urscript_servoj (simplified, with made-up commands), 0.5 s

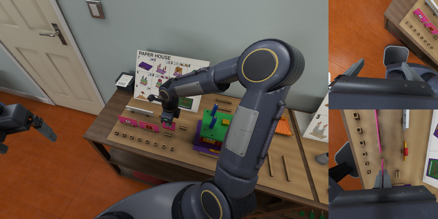R joints -5 29 7 110 -31 49 -22, 422 -159 126, 0 0 -100, 82 -57 0, 2. L joints -17 -8 -8 100 -21 91 9, 324 278 362, 0 0 -100, 0 -100 0, 110. Torso joints 479. Base. Camera 45 -21 727, 60 -18 -78, -29 -96 0
right: servoj([-0.0806, 0.5033, 0.1293, 1.9265, -0.5432, 0.8623, -0.3844])
right: rq_move(250)
left: servoj([-0.2927, -0.1403, -0.1329, 1.7475, -0.3640, 1.5914, 0.1649])
left: rq_move(0)
set_torso([0.479])
set_base([0.000, 0.000, 0.0000])

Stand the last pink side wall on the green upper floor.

right: servoj([-0.0741, 0.2765, 0.0890, 1.8715, -0.4186, 1.0969, -0.2196])
right: rq_move(255)
left: servoj([-0.2925, -0.1383, -0.1333, 1.7462, -0.3640, 1.5908, 0.1644])
set_base([0.000, 0.000, 0.0001])
